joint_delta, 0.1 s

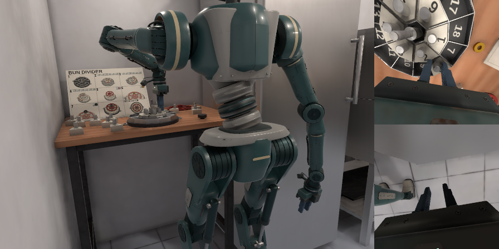R joints -9 29 -57 23 16 15 -138, 77 -428 442, 24 2 -97, 7 -100 0, 30. L joints 100 28 -117 89 -80 68 147, 498 137 935, 0 0 -100, 100 0 0, 23. Torso joints 440. Base. Camera -743 468 1131, 91 -35 -22, -36 -93 -4

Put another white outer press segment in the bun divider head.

L503501502501502503500507 B500500500
